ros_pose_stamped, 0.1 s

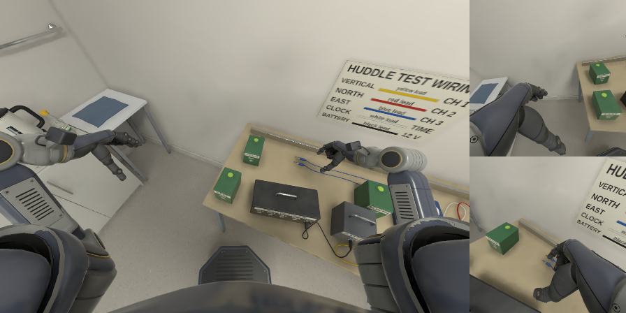R 446 -350 255, 6 37 -93, 99 -17 0, 45, tips 16 5 125, 15 88 126, 6 44 74, -10 40 66, -22 39 59. L 372 302 390, 0 -34 -94, -100 1 0, 96, tips 15 12 123, 21 -106 124, 4 -106 125, -13 -107 122, -28 -104 102. Base. Camera 105 -2 766, 58 -1 -81, -2 -100 0
right_pose: {position: {x: 0.4460, y: -0.3500, z: 0.2553}, orientation: {x: -0.751, y: -0.631, z: -0.147, w: 0.126}}
right_gripper: {position: 0.0454}
right_thumb: {thumb_x: 0.0155, thumb_y: 0.0054, thumb_z: 0.1250}
right_index: {index_x: 0.0151, index_y: 0.0881, index_z: 0.1259}
right_middle: {middle_x: 0.0057, middle_y: 0.0436, middle_z: 0.0739}
right_ring: {ring_x: -0.0098, ring_y: 0.0403, ring_z: 0.0658}
right_little: {little_x: -0.0216, little_y: 0.0390, little_z: 0.0593}
left_pose: {position: {x: 0.3723, y: 0.3016, z: 0.3897}, orientation: {x: 0.695, y: -0.699, z: 0.122, w: 0.121}}
left_gripper: {position: 0.0960}
left_thumb: {thumb_x: 0.0151, thumb_y: 0.0120, thumb_z: 0.1231}
left_index: {index_x: 0.0211, index_y: -0.1057, index_z: 0.1242}
left_middle: {middle_x: 0.0040, middle_y: -0.1062, middle_z: 0.1253}
left_ring: {ring_x: -0.0125, ring_y: -0.1069, ring_z: 0.1215}
left_little: {little_x: -0.0281, little_y: -0.1044, little_z: 0.1022}
base: {forward: 0.0000, left: 0.0000, turn_left: 0.000}

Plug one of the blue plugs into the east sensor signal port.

right_pose: {position: {x: 0.4713, y: -0.3671, z: 0.2076}, orientation: {x: -0.770, y: -0.606, z: -0.156, w: 0.122}}
right_gripper: {position: 0.0481}
right_thumb: {thumb_x: 0.0155, thumb_y: 0.0026, thumb_z: 0.1241}
right_index: {index_x: 0.0152, index_y: 0.0904, index_z: 0.1251}
right_middle: {middle_x: 0.0067, middle_y: 0.0436, middle_z: 0.0741}
right_ring: {ring_x: -0.0099, ring_y: 0.0399, ring_z: 0.0662}
right_little: {little_x: -0.0213, little_y: 0.0395, little_z: 0.0597}
left_pose: {position: {x: 0.3722, y: 0.3015, z: 0.3898}, orientation: {x: 0.695, y: -0.699, z: 0.122, w: 0.120}}
base: {forward: -0.0001, left: 0.0000, turn_left: 0.000}
